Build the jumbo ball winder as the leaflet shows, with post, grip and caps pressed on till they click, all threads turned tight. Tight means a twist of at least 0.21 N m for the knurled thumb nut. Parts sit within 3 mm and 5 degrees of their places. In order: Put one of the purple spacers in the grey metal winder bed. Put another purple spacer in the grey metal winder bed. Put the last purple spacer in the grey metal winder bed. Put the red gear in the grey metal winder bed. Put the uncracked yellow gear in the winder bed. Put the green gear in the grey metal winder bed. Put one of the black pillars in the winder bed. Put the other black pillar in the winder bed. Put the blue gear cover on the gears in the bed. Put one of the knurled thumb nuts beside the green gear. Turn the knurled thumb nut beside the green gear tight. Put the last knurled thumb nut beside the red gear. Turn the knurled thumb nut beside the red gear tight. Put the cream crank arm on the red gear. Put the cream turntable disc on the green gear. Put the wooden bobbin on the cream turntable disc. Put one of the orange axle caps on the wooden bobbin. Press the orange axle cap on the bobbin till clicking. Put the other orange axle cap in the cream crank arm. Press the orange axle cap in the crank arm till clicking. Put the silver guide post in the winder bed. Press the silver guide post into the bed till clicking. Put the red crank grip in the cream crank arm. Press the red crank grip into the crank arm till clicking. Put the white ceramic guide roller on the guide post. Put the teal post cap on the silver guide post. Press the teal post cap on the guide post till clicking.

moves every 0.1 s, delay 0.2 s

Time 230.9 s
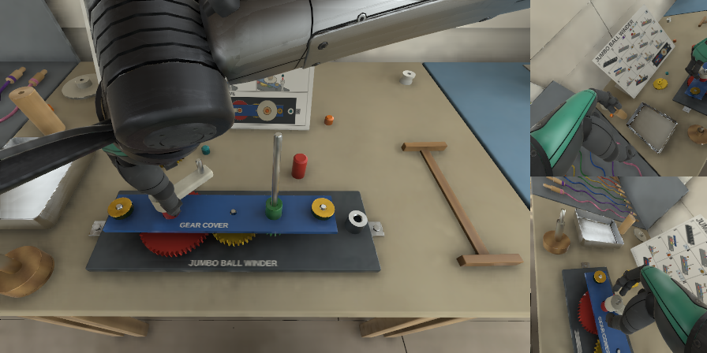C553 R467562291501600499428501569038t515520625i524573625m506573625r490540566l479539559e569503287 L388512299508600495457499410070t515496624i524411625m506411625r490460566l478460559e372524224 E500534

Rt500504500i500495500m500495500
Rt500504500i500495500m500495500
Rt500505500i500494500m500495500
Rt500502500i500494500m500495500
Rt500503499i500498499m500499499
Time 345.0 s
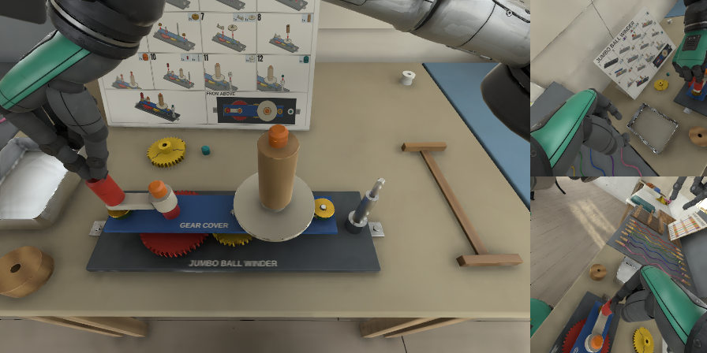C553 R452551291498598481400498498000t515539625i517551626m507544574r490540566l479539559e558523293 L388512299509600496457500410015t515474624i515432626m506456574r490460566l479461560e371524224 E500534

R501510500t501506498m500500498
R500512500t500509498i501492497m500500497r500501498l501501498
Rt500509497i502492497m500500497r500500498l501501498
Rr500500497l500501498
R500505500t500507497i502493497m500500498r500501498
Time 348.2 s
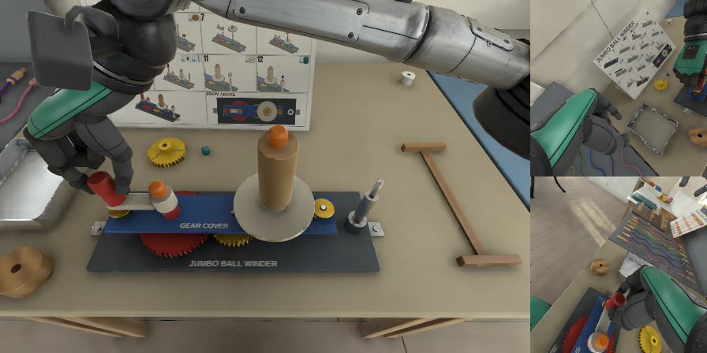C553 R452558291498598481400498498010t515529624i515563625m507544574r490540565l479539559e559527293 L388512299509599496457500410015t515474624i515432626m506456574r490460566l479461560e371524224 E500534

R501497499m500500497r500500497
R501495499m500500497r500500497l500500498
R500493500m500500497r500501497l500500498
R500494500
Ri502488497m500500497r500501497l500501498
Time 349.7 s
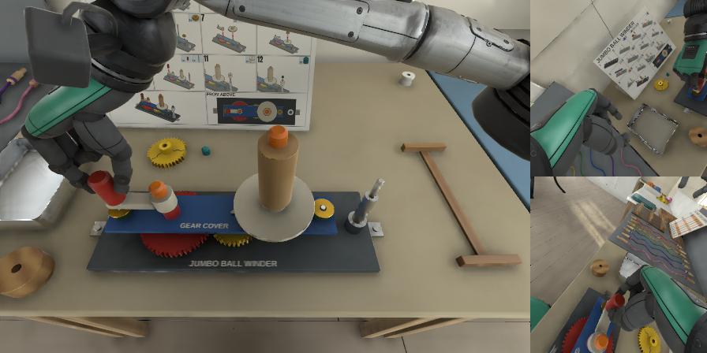C553 R452558291498598481400498498010t515528624i515562626m507545563r490542556l478542551e559527293 L388512299509600496457500410015t515474624i515432626m506456574r490460566l479461560e371524224 E500534

Rt500497500i500501499
Rt500494500i500506499m500500501r500499501l501500501
Ri500509499m500500504r500499502l501498503
Rt500498500i500507500m499500506r500499506l501498506
Ri500503500m499500506
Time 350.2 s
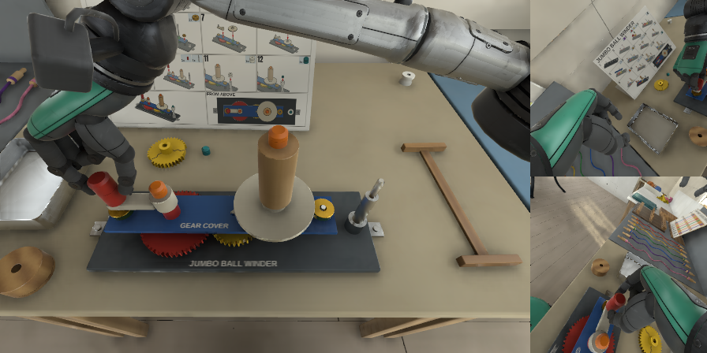C553 R452559291498598481400498498016t515524624i515566625m507544564r490541557l478541552e559528293 L388512299509599496457500410015t515474624i515432626m506456574r490460566l479461560e371524224 E500534

Rm499500506
Ri500499500r500500502l500500502
Rr500500502
Rm500500502l500500502
Rr500500502
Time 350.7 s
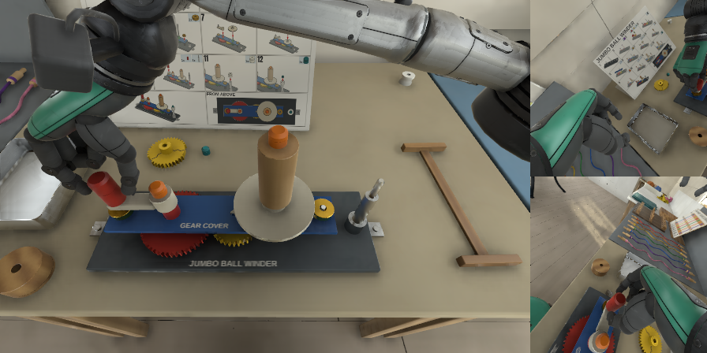C553 R452559291498598481400498498021t515522624i515572625m506544573r490540564l479539558e559528293 L388512299509599496457500410015t515474624i515432626m506456574r490460566l479461560e371524224 E500534

hold
R500497500
R500492500
R500486500
R500481500
R503476502500503500500e502486499
R508472505500506500500e507483498
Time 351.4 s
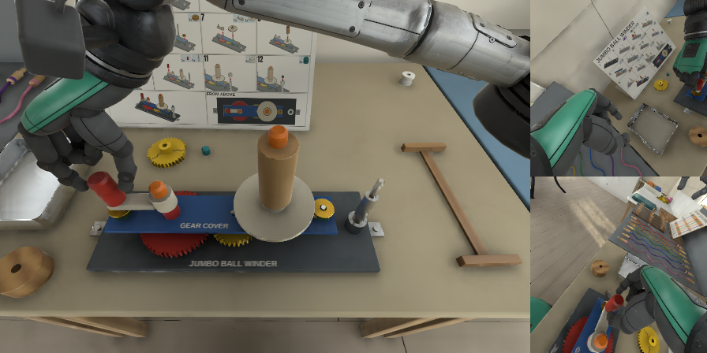C553 R452556291498598481400498498021t515522624i515572625m506543574r490540566l478539560e559526293 L388512299509599496457500410015t515474624i515432626m506456574r490460566l479461560e371524224 E500534

R519476513499510500500t500498500i500502500e519486497
R532487523498515500500e532493495
R542499531498518500500
R546505533499519500500
R546508532499519500500
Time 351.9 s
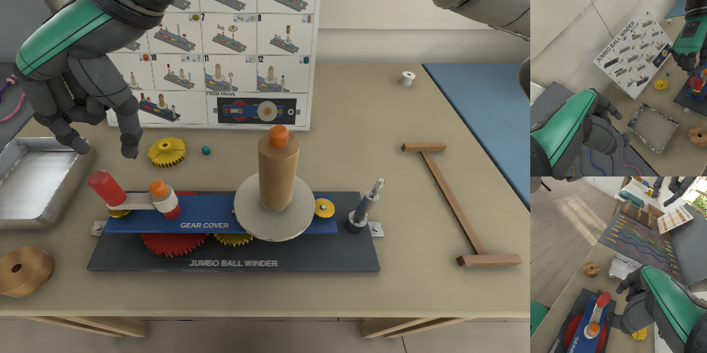C553 R459546296496598480401498511023t515521624i515573625m506544574r490540566l478539560e566520292 L388512299509599496457500410015t515474624i515432626m506456574r490460566l479461560e372524224 E500534

R545509532498520500500
R545509532498520500500e537502484
R546509532498519500500e534501483
R546509532499519500500
R545510532499519500500
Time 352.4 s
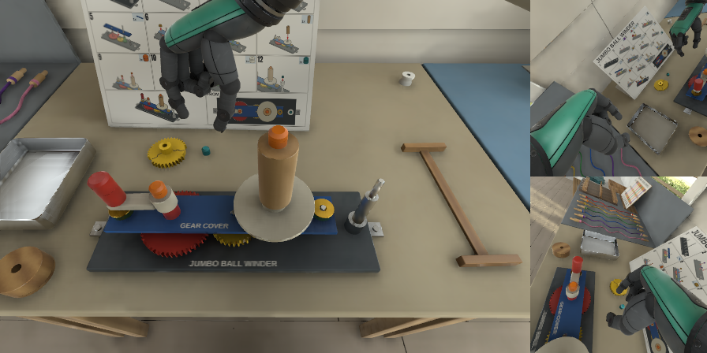C553 R481549313488597480410498544024t515520624i515574625m506544574r490540566l478539560e587523286 L388512299509599496457500410015t515474624i515432626m506456574r490460566l479461560e371524224 E500534

R545510532499519500500
R545509532499519500500
R545509532499520501500e520501484
R545509532499520501500
R545509532499519501500
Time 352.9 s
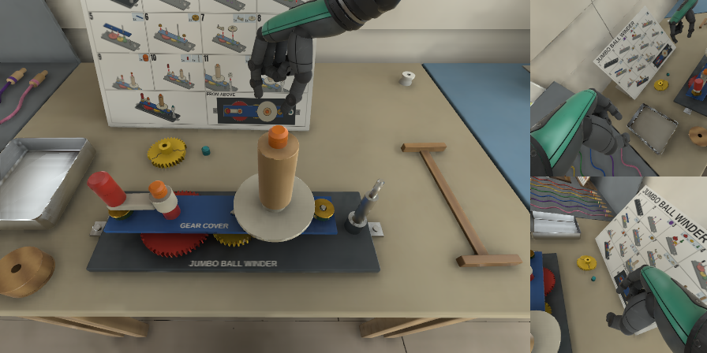C553 R503554330481597483430499571024t515520624i515574625m506544574r490540566l478539560e601526277 L388512299509599496457500410015t515474624i515432626m506456574r490460566l479461560e371524224 E500534

R545509532499519500500
R545509531499520500500
R545509531500520501500
R545509531500519501500e507501492
R545510532500519501500e505499494
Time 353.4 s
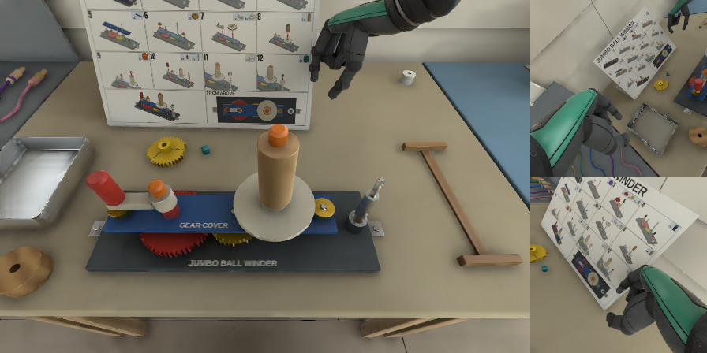C553 R525558346474596489458500591024t515520624i515574625m506544574r490540566l478539560e608527271 L388511299509600496457500410015t515474624i515432626m506456574r490460566l479461560e371524224 E500534

R545509532500519501500
R545510531500520501500
R545509531500520501500
R544509531500520501500
R544509531500520501500
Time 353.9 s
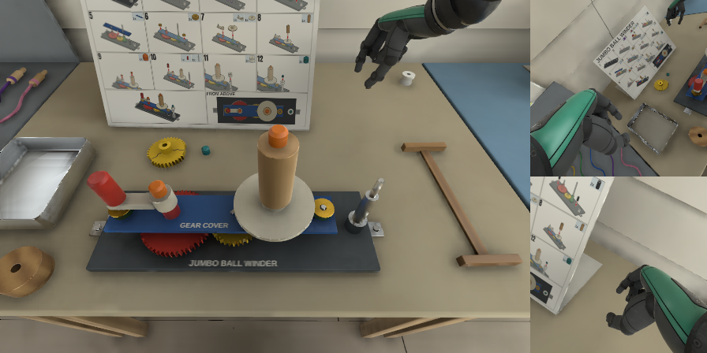C553 R547564363469595497491500600024t515520624i515574625m506544574r490540566l478539560e610528268 L388512299509599496457500410015t515474624i515432626m506456574r490460566l479461560e371524224 E500534

R544510532500520501500
R544510532501519501500e490500511
R544509531501519501500e488499512
R542508529501519501500e486500514
R537510526501517501500e484503515
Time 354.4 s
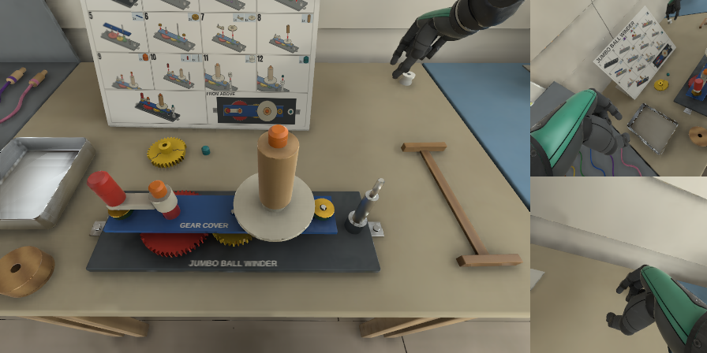C553 R570569380468594507525501597024t515520624i515574625m506544575r490540566l478539560e607529272 L388512299509600496457500410015t515474624i515432626m506456574r490460566l479461560e371524224 E500534

R529511522501513500500
R519511515501508500500
R510510508500505499500
R504506503
hold
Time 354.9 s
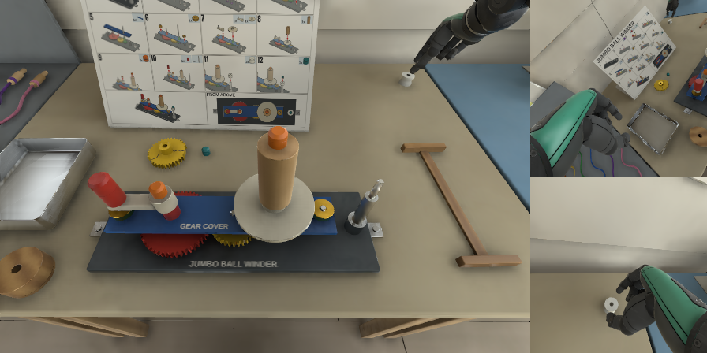C553 R586574392469594516548501588024t515520624i515574625m506544575r490540566l478539560e600531278 L388512299509600496457500410015t515474624i515432626m506456574r490460566l479461560e371524224 E500534

R500499500501500500500
R499499500
hold
R499501500
R497506501500499500500
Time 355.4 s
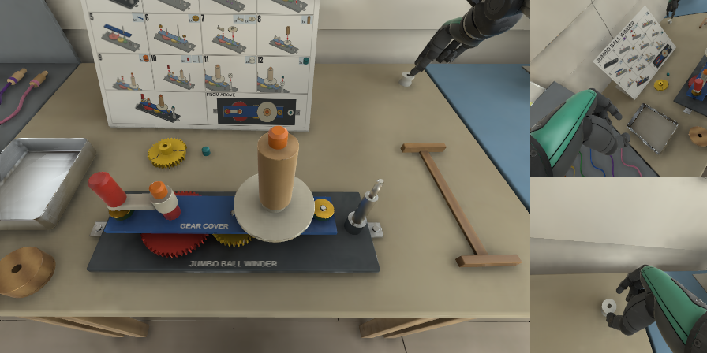C553 R587576393469594517550501587024t515520624i515574625m506544575r490540566l478539560e599531279 L388512299509600496457500410015t515474624i515432626m506456574r490460566l479461560e371524224 E500534

R494512501
R495515501
R498515500
R500511500
R500507499
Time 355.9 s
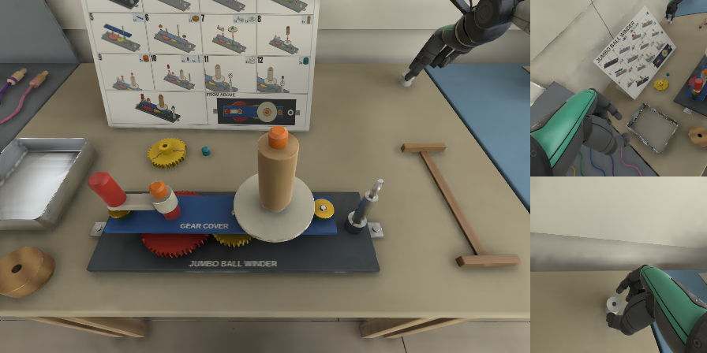C553 R586580394469594517549501587024t515520624i515574625m506544575r490540566l478539560e598533279 L388512299509599496457500410015t515474624i515432626m506456574r490460566l479461560e371524224 E500534

R500504500
hold
R500500500
Rt500502500i499498500
Rt500504500i499496500
